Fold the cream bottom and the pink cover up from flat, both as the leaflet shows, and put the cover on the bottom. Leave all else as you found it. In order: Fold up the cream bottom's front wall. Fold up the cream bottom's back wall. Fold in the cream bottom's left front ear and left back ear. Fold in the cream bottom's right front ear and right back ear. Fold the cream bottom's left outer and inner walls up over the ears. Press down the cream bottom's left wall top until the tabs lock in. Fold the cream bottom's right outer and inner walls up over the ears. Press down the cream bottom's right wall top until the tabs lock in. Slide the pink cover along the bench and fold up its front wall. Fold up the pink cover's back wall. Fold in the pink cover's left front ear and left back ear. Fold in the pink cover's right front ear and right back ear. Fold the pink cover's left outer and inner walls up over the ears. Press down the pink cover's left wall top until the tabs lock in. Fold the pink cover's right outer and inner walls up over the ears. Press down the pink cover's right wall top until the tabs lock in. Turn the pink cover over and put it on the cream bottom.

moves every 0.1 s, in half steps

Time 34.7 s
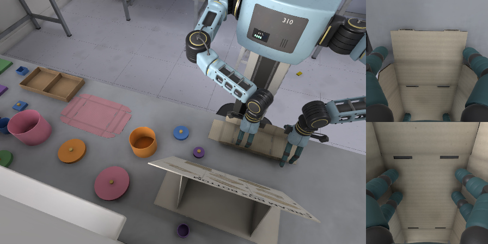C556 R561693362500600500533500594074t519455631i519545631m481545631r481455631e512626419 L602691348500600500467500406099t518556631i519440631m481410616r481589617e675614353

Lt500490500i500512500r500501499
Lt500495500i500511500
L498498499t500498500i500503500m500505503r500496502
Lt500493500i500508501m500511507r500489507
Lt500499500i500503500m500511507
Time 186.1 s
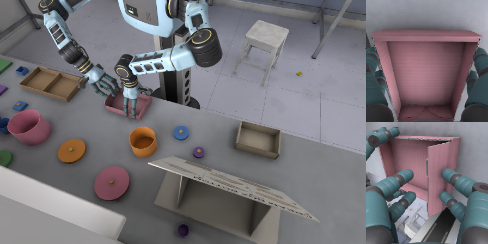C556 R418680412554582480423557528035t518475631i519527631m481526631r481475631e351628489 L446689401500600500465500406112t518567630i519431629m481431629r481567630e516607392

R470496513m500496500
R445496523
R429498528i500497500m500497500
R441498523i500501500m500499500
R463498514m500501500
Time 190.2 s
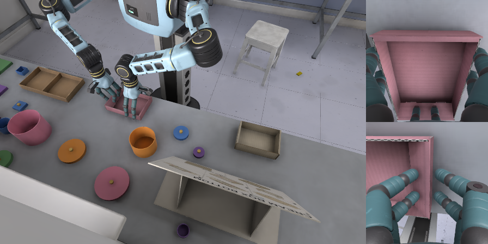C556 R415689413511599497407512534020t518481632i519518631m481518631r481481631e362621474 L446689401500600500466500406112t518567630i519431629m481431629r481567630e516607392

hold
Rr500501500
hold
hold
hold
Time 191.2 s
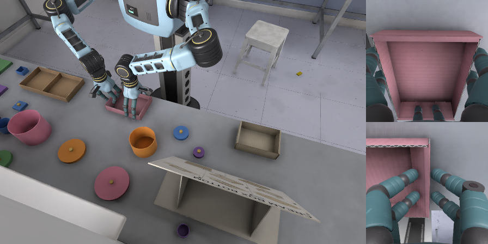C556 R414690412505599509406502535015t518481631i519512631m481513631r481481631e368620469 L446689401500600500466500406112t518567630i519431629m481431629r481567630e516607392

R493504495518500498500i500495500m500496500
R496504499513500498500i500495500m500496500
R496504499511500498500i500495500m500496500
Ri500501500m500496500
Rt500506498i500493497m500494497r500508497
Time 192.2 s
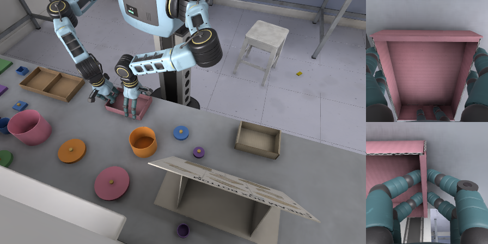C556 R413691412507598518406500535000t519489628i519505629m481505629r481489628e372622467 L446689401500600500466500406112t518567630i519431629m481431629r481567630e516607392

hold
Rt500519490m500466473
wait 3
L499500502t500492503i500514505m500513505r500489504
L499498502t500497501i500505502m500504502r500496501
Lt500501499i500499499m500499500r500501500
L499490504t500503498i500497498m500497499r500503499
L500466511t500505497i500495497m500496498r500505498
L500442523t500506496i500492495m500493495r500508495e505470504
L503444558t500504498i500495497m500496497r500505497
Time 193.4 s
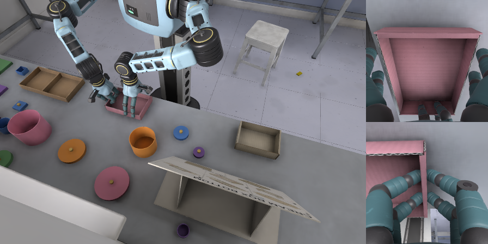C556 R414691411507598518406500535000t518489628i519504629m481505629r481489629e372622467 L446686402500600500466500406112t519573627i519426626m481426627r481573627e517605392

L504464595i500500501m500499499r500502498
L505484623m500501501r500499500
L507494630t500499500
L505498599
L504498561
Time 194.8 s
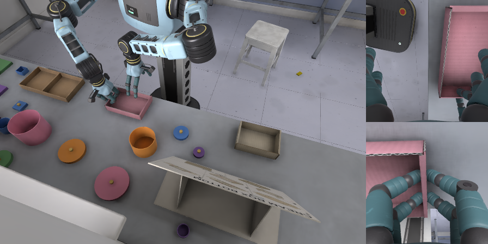C556 R414691412507598518406500535000t518488628i519504629m481505629r481489629e372622467 L447681425500600500465500406112t519574626i519426627m481425626r481574626e511602391

hold
hold
hold
L480500514t500491505i500514504m500512505r500490505
L460500528
L442502539t500491504m500511504r500491504e419496501
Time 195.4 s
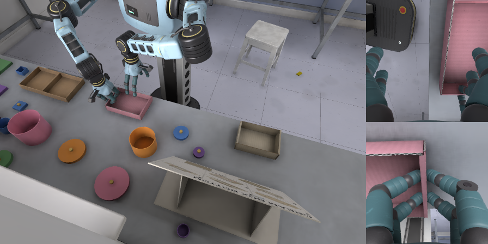C556 R414691412507598518406500535000t518488628i519504629m481505629r481489629e372622467 L444681427500600500465500406112t519566630i519436630m481434630r481567630e508603391

L434502542t500489502i500511502m500510502r500490502
L429502538t500487501i500514501m500514501r500486501
Rm500466471 L428504530t500488500i500513500m500513500r500487500
L435508517t500489500i500512500m500512500r500488500
L445510506t500489500i500510500m500511500r500488500
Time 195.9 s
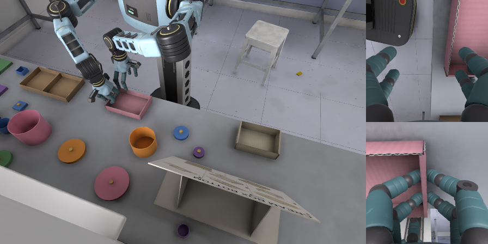C556 R414691412507598518406500535000t518488628i519504629m481505629r481489629e372622467 L430682433501600500465500406079t519548631i519453631m481451631r481550631e492603393

L463512497t500491500i500505500m500505500r500495500
L477512494t500496500i500504500m500505500r500495500
L489508494t500501500i500501500m500501500r500499500
Lt500497500i500508500m500507500r500492500
Lt500498500i500502500m500503500r500496500
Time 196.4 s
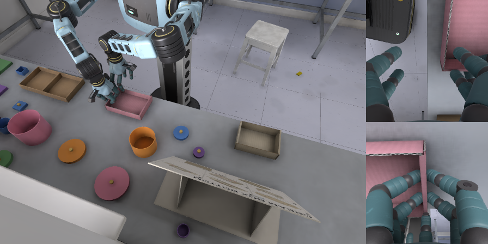C556 R414691412507598518406500535000t518488628i519504629m481505629r481489629e372622467 L427684432500600500465500406068t519543632i519459631m481457631r481543631e488605394

Lt500496500i500506500m500506500r500494500
Lt500500499i500498500m500500499r500500499
Lt500501500m500499500r500501500
Rt500517492i500467473m500467472r500530481 Lt500501500
R501502503t500515494i500469476m500469475r500528483 L501504503
R501506503t500514494i500470477m500470476r500527484 L501510503
R501510503t500514494i500471478m500471477r500526485 L501514503
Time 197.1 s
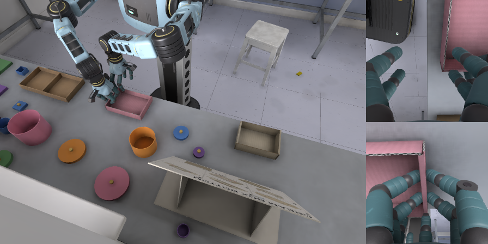C556 R414691412507598518406500535000t518488629i519504629m481505629r481489629e372622467 L427684432500600500466500406066t519541631i519459631m481459631r481541631e488605394

R499512502m500471478r500525486 L500518500
R499514502t500513495i500472480m500472480r500525487 L500522500
R502514501i500473481 L500522500r500499501
R502516501i500474481m500473480 L500524500
R502518501 L500524500
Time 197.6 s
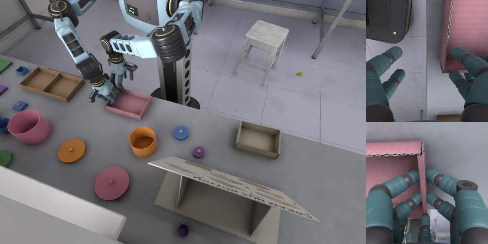C556 R413691412507598518406500535000t518487629i519503629m481504629r481488629e372622467 L427685432498600498466497406066t519541631i519459631m481459631r481542630e488605394

Rt501516492i500475484m500476484r500526486 Lr500499502
Lr500499503
R502516501
L501520498
Lr500498504
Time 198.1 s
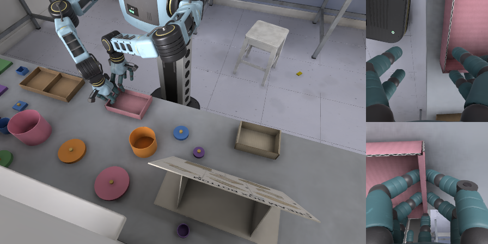C556 R413691412507598518406500535000t519487629i519504629m481504629r481488629e373622467 L427686432497600496466495406066t519541631i519459631m481459631r481542630e488605394

hold
hold
Lr500498503
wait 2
R501510503t500508497i500487493m500487493r500513494 L500510500
R499504502t500499500i500499500m500499500r500500499 L502500501r500497503
R499500502t500498500i500502500m500502500r500498500 L514490496
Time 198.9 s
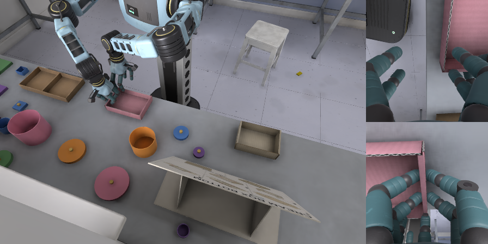C556 R413691412507598518406500535001t519486629i519504629m481505629r481487629e372622467 L427685432497600497466496406066t519541631i519459631m481459631r481541632e488605394

R499492502t500496500i500504500m500504500r500496500 L534482489
R501468503t500489501i500518501m500517501r500490501 L568478477r500498501
R498442506t500475501i500534500m500530501r500475501 L594476463r500500499
R479432512t500467502i500540501m500538502r500466502 L606482446r500501498e626484492
R458440517t500463501i500541501m500541501r500461501 L601490436r500502498
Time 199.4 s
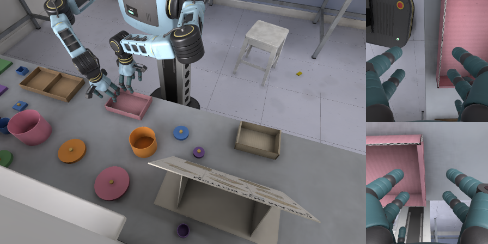C556 R412684412507598518406500535067t519456632i519539631m481538632r481459632e370619468 L440681425499600500465499406066t519541631i519459631m481459631r481540633e502603391

R458460517t500465495i500540496m500541496r500461495 L572496447r500502498
Rt500466487i500538488m500539488r500462487
Rt500479490i500526489r500476489
Rt500489494m500515492
hold
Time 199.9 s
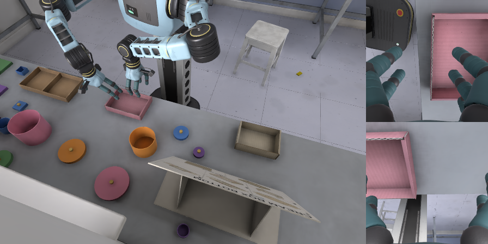C556 R407680414507598518406500535111t519417621i519582622m481581621r481418621e366617470 L447681419500600500465500406066t519541631i519459631m481459631r481541631e514602392

hold
R485496507507512487500i500501499 L498502476t500506500i500494500m500494500r500506500
R467492514512526472500 L497506450t500518500i500482500m500482500r500518500
R451488519519540458500 L494510421500498500500t500524498i500471497m500471497r500529497
R443488524524548449500 L492516410t500533490i500466490m500466490r500534490
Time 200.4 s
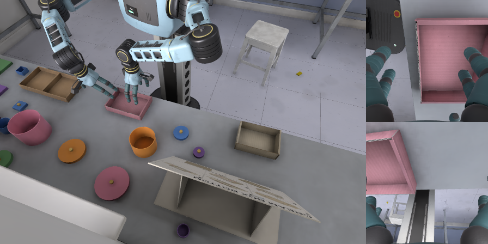C556 R404679415519596521411508544111t519417621i519583620m481583621r481418621e363618473 L447682413500600500466500406097t519557631i519444631m481443632r481557631e516603392

R442484526526550445500 L494526421
R444480525526552444500 L495534443498498499500
R453472524526552444500 L499538468
R463464521526552444500 L499534485
R478456515525550447500 L499524496
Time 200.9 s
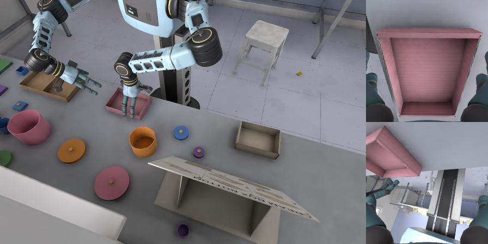C556 R395674420563574522442527577111t519417621i519583620m481583621r481418621e355625483 L446688402500600500467500406112t519581622i519420622m481419622r481581622e517606392

R490452511524544451500
R497462508517532466500
hold
hold
R502496501
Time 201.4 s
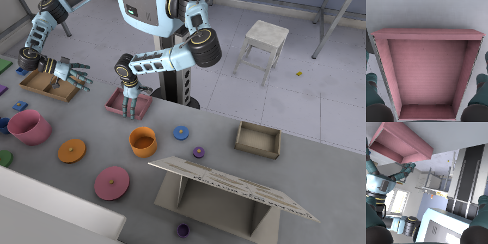C556 R394668420579560515461529588111t519417621i519583620m481583621r481418621e352628489 L446690402500600500467500406112t519581622i519420622m481419622r481581622e516607392

hold
hold
L500500500t500493504i500505504m500507504r500494504
L500502500t500487508i500511508m500513508r500488508
Lt500488508i500511508m500512508
Lt500489505i500512506m500511506r500489506
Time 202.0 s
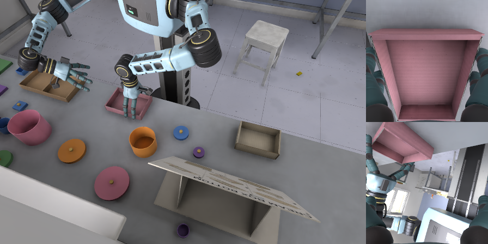C556 R394668420579560515461529588111t519417621i519583620m481583621r481418621e352628489 L445690402500600500467500406112t519570629i519428628m481429628r481571628e516607392

L500500500t500499500i500504502m500502501r500498501
L500500500t500496501i500509503m500508502r500493502
Lt500492503i500515505m500515505r500487504
Lt500490504i500517505m500516505r500484505
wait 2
R501488503505508491500 L497476503502500507500
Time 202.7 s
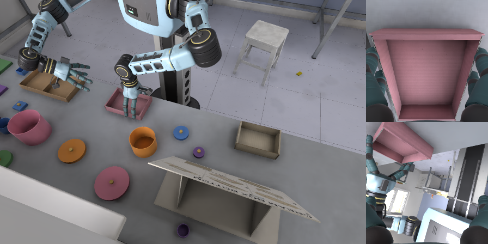C556 R394668420579559515461529588111t519417621i519583620m481583621r481418621e352628489 L445690402500600500467500406112t519568629i519431629m481431629r481568629e516607392

R503476503509518480500 L492454506507500517500e531484507
R504460506516530467500 L478436513515500541500
R506448506519538458500 L465432520524500564500
R506440508521544452500 L455434524529500580500
R506436506524546451500 L449436524531500592500
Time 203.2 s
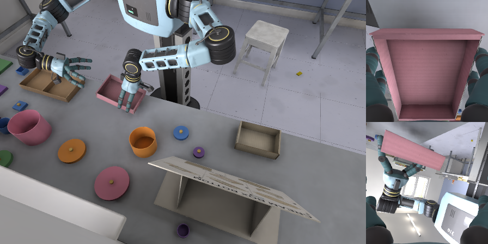C556 R395659421592539502488525596111t519417621i519583620m481583621r481418621e349631495 L439678405468594512466501406112t519568629i519431629m481432629r481568629e529607395

R506436506524548449500 L446438525532500596500
R508436507525548447500 L444440525533500597500
R513436507523548447500e481518576 L444440525533500597500
R518438502523546449500 L443442522533498597500
R530450498519538458500 L442444520533496599500
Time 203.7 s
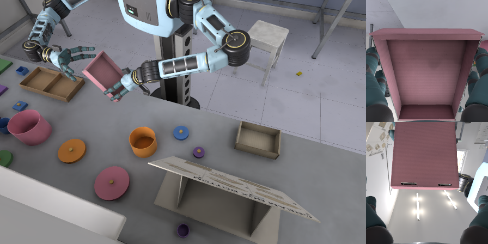C556 R398646420597509475524508597111t519417621i519583620m481583621r481417621e345634509 L427666412421553532463501407112t519568629i519431629m481432629r481568629e543615402

R543462492515528469500 L443448518532494596500
R546478489509516482500 L449454512529492587500
R543488488 L459462509525492573500
R530496494 L473474503518494551500
hold
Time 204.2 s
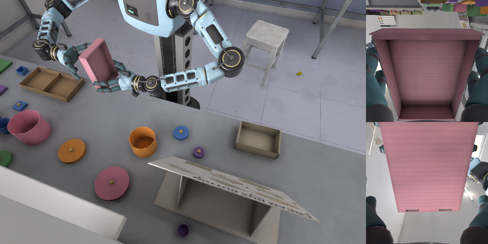C556 R405642418594500466534500594111t519417621i519583620m481583621r481417621e345636513 L418657414406504535465500406112t519568629i519431629m481432629r481568629e543634406

R508498501
hold
L499498502501498503500
hold
Lt500490503i500514505r500485505
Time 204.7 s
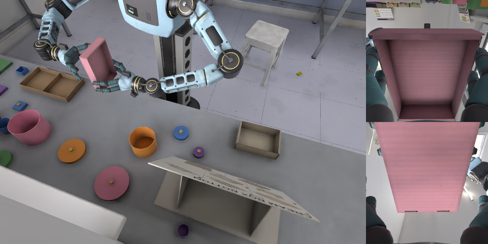C556 R406642418594500467533500594111t519417621i519583620m481583621r481417621e345637512 L417657414406500533467500406112t519568629i519431629m481432629r481568629e542637407

R504500501t500504503i500494504m500494504r500506505
R518498496t500510506i500488507m500488507r500512508
R536498489i500489507m500489507
R543496488t500511506i500487507m500487507r500514506
R538498490t500513505i500489505m500489505r500513504
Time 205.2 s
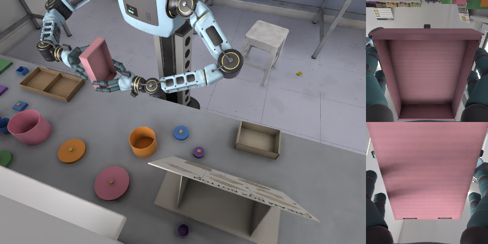C556 R410642416594500467533500594111t519427627i519572628m481571628r481429628e346637510 L417657414406500533467500406112t519568629i519431629m481431629r481568629e542637407

R523498495t500512504i500490504m500489503r500511503
Rt500506502i500503499m500502499r500496499
R503500503t500503502i500491504m500491504r500515503
R499500504t500507504i500483507m500483507r500523505
Rt500512504i500477507m500476507r500527504
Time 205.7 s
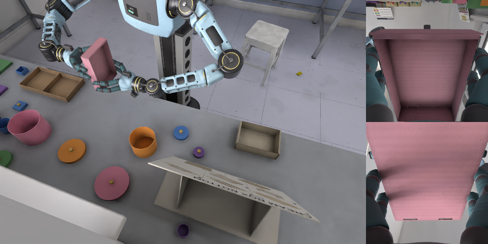C556 R411642416594500467533500594111t519433630i519569630m481569630r481434629e346637510 L418657414406499533467500406112t519567629i519431629m481431629r481568629e543637407

hold
hold
Ri500479506m500479506
R501500503500502500500r500525505
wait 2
L501498503t500493502i500511503m500512504r500489503
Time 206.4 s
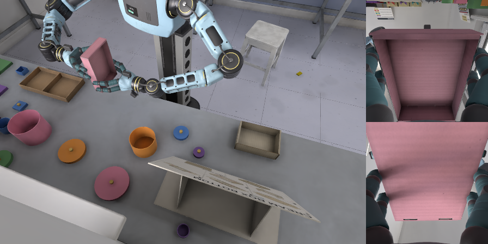C556 R411642416594500466534500594111t519434630i519569630m481568630r481435629e346637510 L418657414406500534466500406112t519567629i519431629m481431629r481568629e542637407

L504498501t500498501i500504502m500504502r500496502
Lt500501500i500499499m500499499r500501500
L508496501t500503499i500497498m500497498r500503499
R501498503 L520494497t500505498i500495497m500495497r500505498
L538490490t500518488i500483489m500481488r500517488
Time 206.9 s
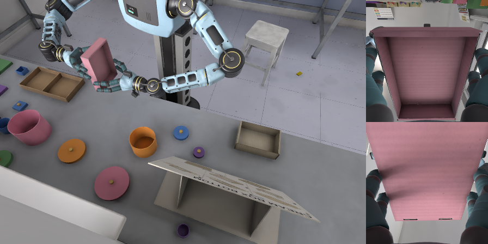C556 R411642416594500466534500594111t519434630i519569630m481568630r481435629e346638510 L419656413406500533467500406112t519572628i519426626m481426626r481572628e543636408

R501498503 L557488482t500514491i500488492m500485491r500514491
R499498502501500503500 L575482476t500508494i500494495m500493495r500509493
R492502506505500517500 L583478474498500495500m500501500r500502498
R479506512511500534500 L588474474497500490500
R466510518518500555500 L589468476493502483500
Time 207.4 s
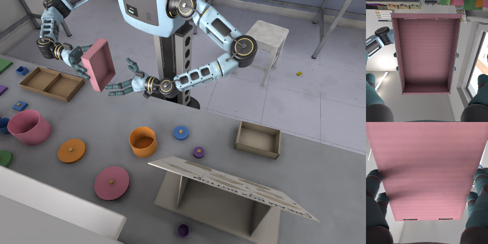C556 R410643417594510466534500594111t519434630i519569630m481568630r481435629e345635510 L434653408406503533467500406112t519583621i519419621m481417620r481582621e553626412

R454512522526500571500 L588462478492502476500t500501500i500498499r500501500
R447514524530500583500 L588458480489502471500
R443516524531500587500 L587456482489500466500
R441516523532500590500 L586454484487500464500
R443518522531500592500 L586454484487500464500e534414565
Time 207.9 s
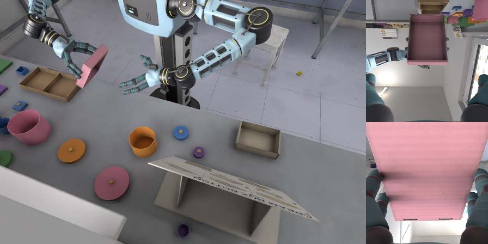C556 R400647421574562474533499594111t519434630i519569630m481568630r481435629e341617510 L451646404409525532467500406112t519584620i519417620m481417620r481583621e563606420

R443518522531500592500 L586454484486502461500e526420564
R445518523531500592500t500510504i500480506r500526505 L587454482486502461500
R445518523531500592500e524418445 L587454482486500461500
R448520522532500590500e530426441 L584454483488500462500
R452518521528500582500e533434442 L575458486489500466500
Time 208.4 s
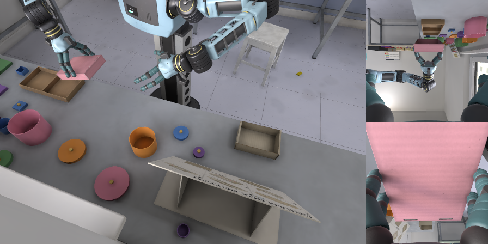C556 R388652426526596491534499594111t519434631i519569630m481569630r481435629e343602502 L467637400418549529467500406112t519584620i519417620m481417620r481583621e567591433

R460514518522500569500 L562466488491500471500
R473508511515500548500 L541476493492500480500
Rt500509503i500479506m500478506 L522486497
hold
hold
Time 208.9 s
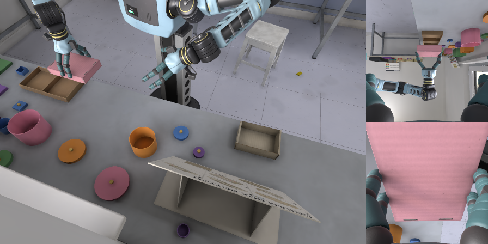C556 R383654427500600500534500594111t519434631i519569630m481569630r481435629e348595495 L474634399424559527467500406112t519584620i519417620m481417620r481583621e567585439

hold
hold
hold
B500502500
B498506500
R501500503 B496513500
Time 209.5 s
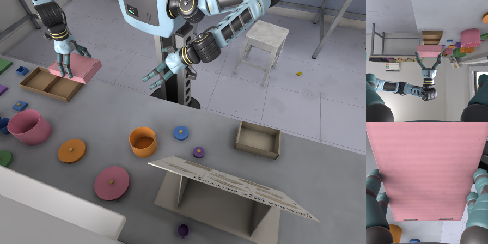C556 R384654427500600500534500594111t519434631i519569630m481569630r481435629e349595495 L474634399424559527467500406112t519584620i519417620m481417620r481583621e568585439

B495520500
B494527500
B492533500
B490540499
L504500501 B488545499
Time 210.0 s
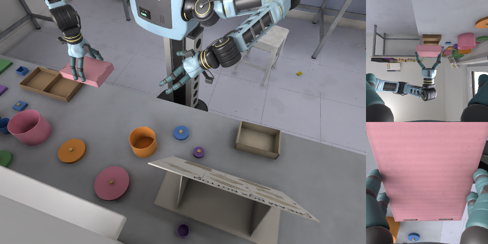C556 R398654422500600500534500594111t519434631i519569630m481569630r481435629e363595490 L489634393424559527467500406112t519584620i519417620m481417620r481583621e582585434

Rt500508503r500527505 B487550500
B486555500
B485559500
Rm500477507 B484562499
B483565500
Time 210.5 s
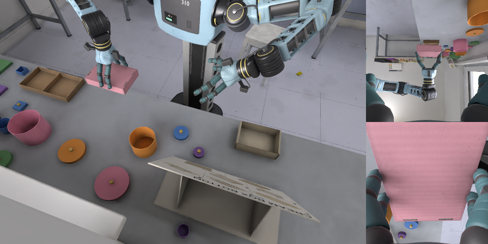C556 R430654411500600500534500594111t518434631i519569630m481568630r481435629e391595480 L521634382424559527467500406112t519584620i519417620m481417620r481583621e610585424

B483567500
B482568500
B482569499
B482569499
B483568499
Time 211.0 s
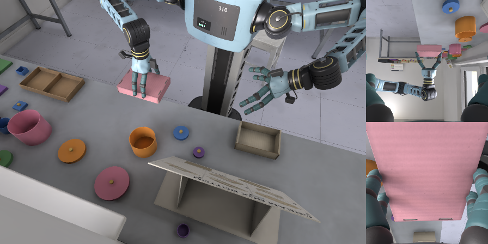C556 R465654399500600500534500594111t518434631i519568630m481568630r481435629e426595468 L556634370424559527467500406112t519584620i519417620m481417620r481583621e645585412

B483566500
B484564500
Rt500508502m500477506r500528505 B485561500
B486558499
B486554499
